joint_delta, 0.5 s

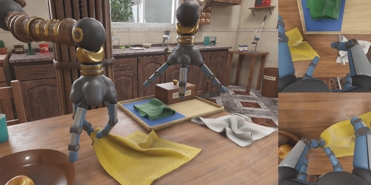R joints 38 30 -71 76 27 -86 -15, 662 -168 99, 1 0 -100, 72 69 0, 4, tips 0 -14 174, 116 0 177, -3 9 173, -115 0 177. L joints 47 59 -110 91 57 -74 10, 627 190 165, 0 0 -100, -71 70 0, 65, tips 0 43 179, 147 0 157, 0 -42 179, -145 0 158. Torso joints 609. Base. Camera 1167 -306 389, -83 47 -30, 49 87 0

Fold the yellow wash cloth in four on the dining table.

R598463462578482483433496t500503498i500500500m502495497r500500500 L411473521455485503545500t500499500i500500500m500501500r499500499 B500500500
